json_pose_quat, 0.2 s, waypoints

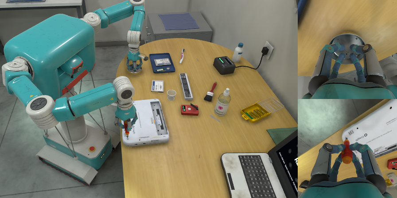R 567 -202 877, 1 2 -100, 67 75 2, 17, tips 0 -16 121, 14 0 122, 0 14 122, -16 0 122. L 332 293 774, -1 0 -100, 58 -82 0, 22, tips 0 17 123, 18 0 123, 0 -18 123, -18 0 123. Base. Camera 921 -764 1674, -30 65 -69, 90 44 3
{"right": {"position": [0.567, -0.202, 0.877], "rotation": [0.002, 0.356, 0.934, 0.012], "gripper": 0.017, "thumb": [0.000, -0.016, 0.121], "index": [0.014, 0.000, 0.122], "middle": [0.000, 0.014, 0.122], "ring": [-0.016, 0.000, 0.122]}, "left": {"position": [0.332, 0.293, 0.774], "rotation": [0.001, -0.953, -0.302, 0.002], "gripper": 0.022, "thumb": [0.000, 0.017, 0.123], "index": [0.018, 0.000, 0.123], "middle": [0.000, -0.018, 0.123], "ring": [-0.018, 0.000, 0.123]}, "base": [0.000, 0.000, 0.000]}

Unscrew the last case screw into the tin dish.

{"right": {"position": [0.568, -0.202, 0.879], "rotation": [0.005, 0.586, 0.810, 0.011], "gripper": 0.002, "thumb": [0.000, 0.014, 0.098], "index": [-0.025, 0.007, 0.086], "middle": [0.005, -0.025, 0.085], "ring": [0.023, 0.008, 0.088]}, "left": {"position": [0.332, 0.292, 0.775], "rotation": [0.001, -0.953, -0.302, 0.001]}}
